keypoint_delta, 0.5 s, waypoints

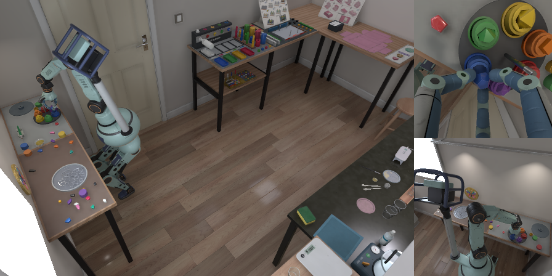R -1108 1331 1598, -16 99 -3, -69 -8 72, 23, tips 0 -20 146, 16 9 146, -17 10 146. Base. Camera 1411, 1 71 70, 100 -1 0

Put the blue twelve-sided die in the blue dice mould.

R501509500490498510509500487t500502499i496498498m503498499 B500500500
